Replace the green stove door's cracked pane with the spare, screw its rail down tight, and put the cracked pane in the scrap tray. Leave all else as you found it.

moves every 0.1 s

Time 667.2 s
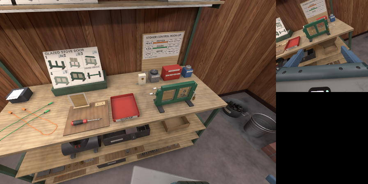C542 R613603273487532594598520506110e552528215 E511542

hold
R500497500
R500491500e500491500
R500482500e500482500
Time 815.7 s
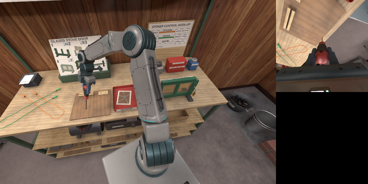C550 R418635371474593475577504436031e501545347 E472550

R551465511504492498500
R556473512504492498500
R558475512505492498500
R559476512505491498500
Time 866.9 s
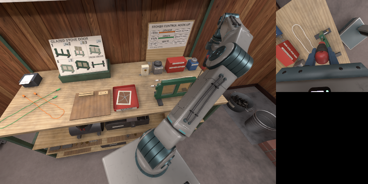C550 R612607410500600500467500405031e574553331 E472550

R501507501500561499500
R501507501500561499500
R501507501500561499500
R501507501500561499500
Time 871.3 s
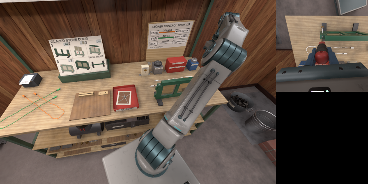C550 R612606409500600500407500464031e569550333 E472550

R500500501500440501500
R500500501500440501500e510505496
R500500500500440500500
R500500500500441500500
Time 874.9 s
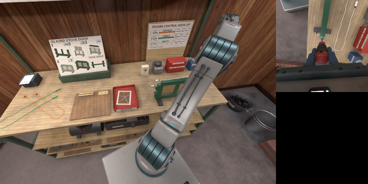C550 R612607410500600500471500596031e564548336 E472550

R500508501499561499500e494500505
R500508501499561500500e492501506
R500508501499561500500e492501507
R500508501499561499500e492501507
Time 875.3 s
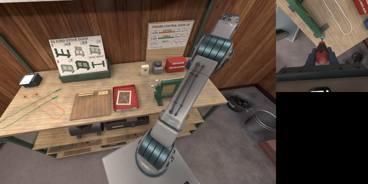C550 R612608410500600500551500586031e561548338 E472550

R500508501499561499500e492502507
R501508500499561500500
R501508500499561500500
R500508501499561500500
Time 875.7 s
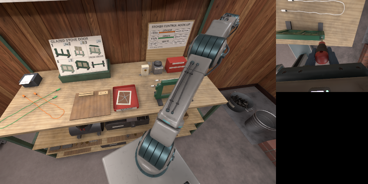C550 R612607410499600501598500519031e558548340 E472550

R500508501499561499500
R500507501499558499500
R500502501499538500500
R500497501499513500500
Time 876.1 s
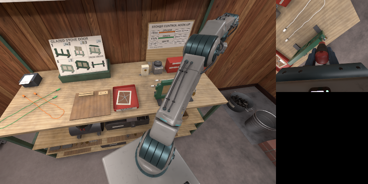C550 R612607410500600500591500458031e555549343 E472550

R500496500500481501500
R499497499500456501500
R500499499500443501500
R500500500500441501500e509498492
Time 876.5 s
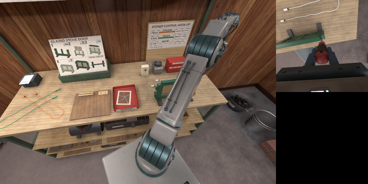C550 R612607410500600499599501516031e556549342 E472550

R500500499500441501500
R500499499501440501500
R499499500501440501500
R499500500500440501500
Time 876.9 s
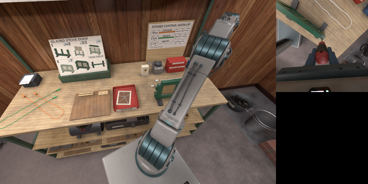C550 R612607410500600500554500584031e560548339 E472550

R500500499500440501500
R501500499500441501500
R500500499500441501500
R500500499500440500500e509500493
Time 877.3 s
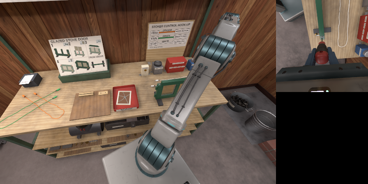C550 R612607409499600499474500597031e562548337 E472550

R500500500500440501500
R501499500500440501500
R500500500500441501500
R500500500500441500500
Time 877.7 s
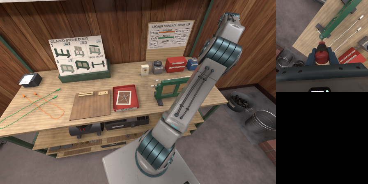C550 R612607409500600499411500546031e566549334 E472550

R500500500500440501500
R500500500500440501500
R500501500500440501500e511504494
R500500500500440501500
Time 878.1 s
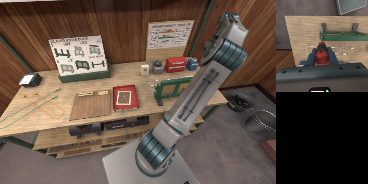C550 R612607409500600499407499464031e569550333 E472550

R501500500500441501500
R500500501500441501500
R499500501500440501500
R500499500500440500500
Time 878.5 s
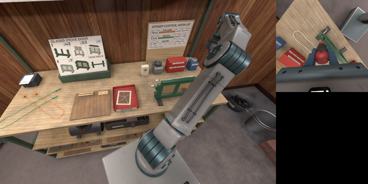C550 R612607409500600499464499407031e573552331 E472550

R500500500501440501500
R499500500500440501500
R499500500500441501500e510506496
R499500501500441501500
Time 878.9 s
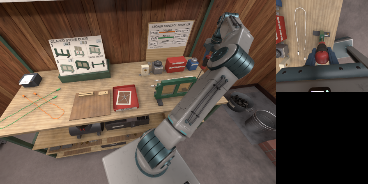C550 R612607410500600499545500411031e576553330 E472550

R500500500500440501500
R499501500500444501500
R499505500500464501500
R500509499500485500500
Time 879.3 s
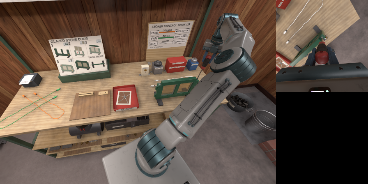C550 R612607410500600500589500455031e578555329 E472550

R500509500
hold
hold
hold
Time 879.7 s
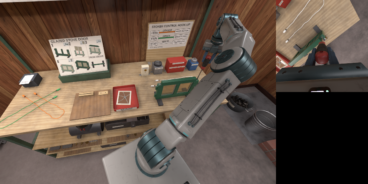C550 R612607410500600500590500456031e579555329 E472550

hold
R501509500500516501500
R501510500500532501500
R500510501500540500500
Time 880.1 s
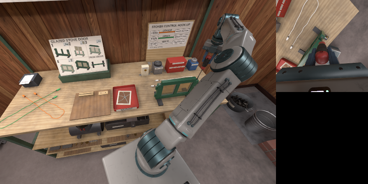C550 R612607410500600501575501434031e578554329 E472550

R500511502499540500500e498500503
R500511502499540500500e499501503
R501511501499541501500
R501511501500540500500
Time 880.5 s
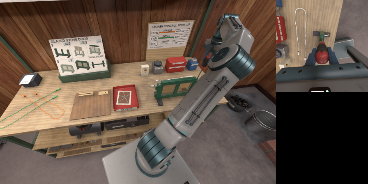C550 R612607410500600500529500404031e576553330 E472550

R500511501499540500500
R500511501499540500500
R501511501500540501500
R501511501500540500500
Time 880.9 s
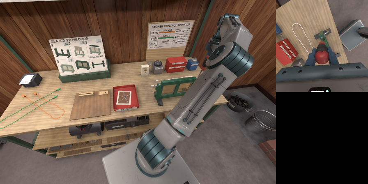C550 R612607410500600500475500403031e574552331 E472550

R500511501499540500500
R500511502499540500500
R501511501500540500500
R501511501500540500500
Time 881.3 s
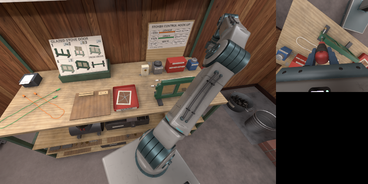C550 R612607410500600500429500430031e571551332 E472550

R501511501500540500500e499500502
R500511502499540500500e499501502
R501511501500540500500
R501511501500541500500
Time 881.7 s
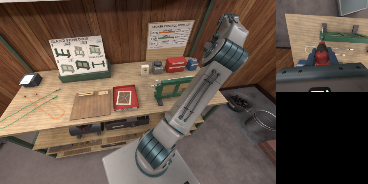C550 R612607409500600500403500476031e570550333 E472550

R501511501500539500500
R501511502499531500500
R501511502500522500500
R501501501500496500500
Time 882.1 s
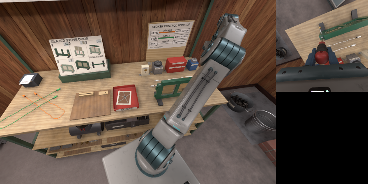C550 R612607409500600500401500510031e568549334 E472550

hold
hold
hold
hold
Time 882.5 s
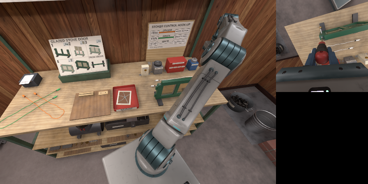C550 R612607409500600500400500500031e568549333 E472550

R500491501
R498479500
R486467497500497499500
R471466494500493498500
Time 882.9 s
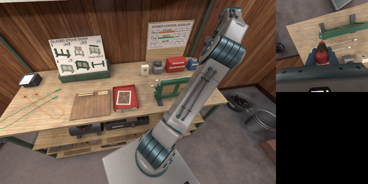C550 R608599408501600500400501498031e566548332 E472550

R451476491499488496500
R437490488498485495500
R430499486498483495500
R430500486499483495500e464469471
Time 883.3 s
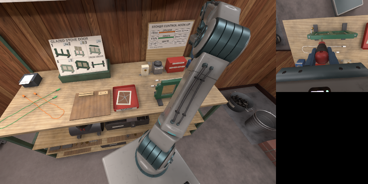C550 R584595404508600499403508477031e552533323 E472550

R431500486499483495500
R431500486498483496500
R429501486498482496500
R430501487498482495500
